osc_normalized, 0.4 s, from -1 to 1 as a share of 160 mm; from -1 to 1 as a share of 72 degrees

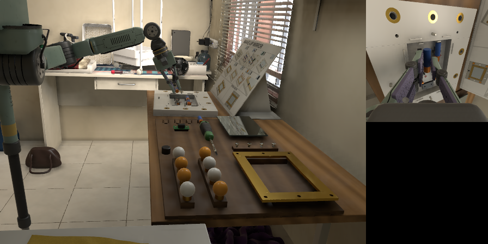R 673 419 67, 42 0 -91, 91 1 42, 13. Base. Camera 612 -876 366, 7 94 -33, 100 -6 5

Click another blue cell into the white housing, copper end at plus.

[0.001, 0.003, -0.047, 0.000, 0.000, 0.000, 1.00, 0.000, 0.000, 0.000]
